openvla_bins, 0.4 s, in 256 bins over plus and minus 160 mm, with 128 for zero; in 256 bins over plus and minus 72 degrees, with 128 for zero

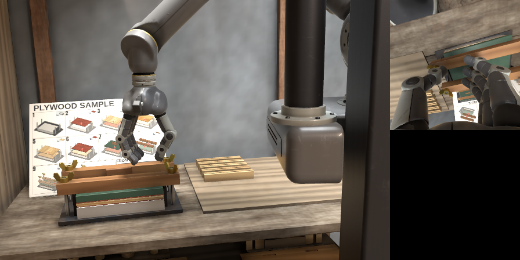R -123 60 1063, 2 98 22, -99 -1 14, 35, tips 0 -30 175, 30 28 178, 0 28 178, -30 29 178. Base. Camera 1265, -3 -98 -21

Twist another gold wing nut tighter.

170 128 136 127 111 124 59 128 128 128 128 128 128 128 128 128 128 128 128 128 128 128
